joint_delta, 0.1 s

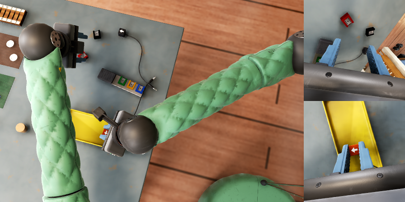R joints 43 12 -75 102 -159 80 -130, 664 222 874, 45 25 -86, 49 -87 0, 19. L joints 41 24 -37 84 -122 86 73, 889 119 931, 11 -42 -90, 62 -68 39, 54. Torso joints 829. Camera 462 222 1762, 20 -17 -96, -66 -75 0

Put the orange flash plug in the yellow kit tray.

R500500500499500500500515
